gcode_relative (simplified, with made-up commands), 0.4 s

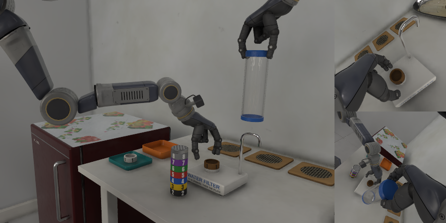R 592 -218 399, -1 0 -100, 2 100 0, 52, tips 15 13 124, 24 79 125, 6 80 126, -10 43 56, -22 42 51. L 580 -76 93, -1 -16 -99, -99 16 -1, 62, tips 15 -8 124, 23 -85 125, 6 -85 125, -10 -40 66, -21 -38 59. Base. Camera -76 -592 388, 67 72 -19, 73 -68 1

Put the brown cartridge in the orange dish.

T1 G91 G1 X0.1 Y-0.3 Z-0.1 A0.0 B0.0 C0.0 S36.6
T2 G91 G1 X12.5 Y-9.8 Z0.7 A5.8 B-0.6 C-2.2 S61.4
